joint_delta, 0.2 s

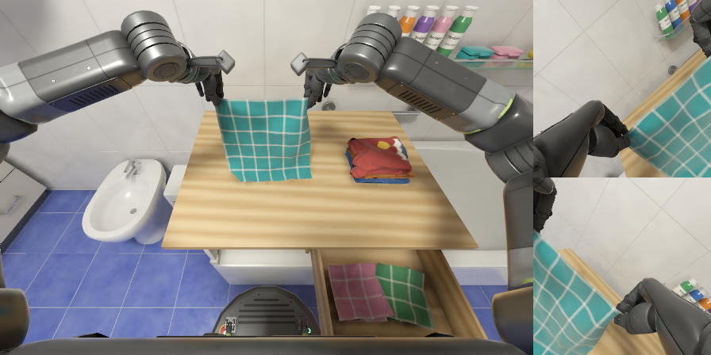R joints 90 39 -72 103 53 -75 53, 575 -115 1074, 21 4 -98, 96 19 22, 0, tips 14 40 125, 22 49 125, 4 47 125, -13 47 122, -28 49 109. L joints 100 42 -84 104 57 -69 57, 573 128 1078, 22 -4 -98, -96 18 -22, 0, tips 14 -39 125, 21 -51 126, 4 -47 126, -13 -47 122, -28 -49 110. Torso joints 283. Base. Head 0 50. Camera 93 0 1366, 61 0 -80, 0 -100 0

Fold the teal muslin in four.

R509514510538509479512500t502516495i498493497m501497498r500500500l500500500 L515514508538507477516500t502485495i499510496m501504498r500500500l500500500 T499 B500500500
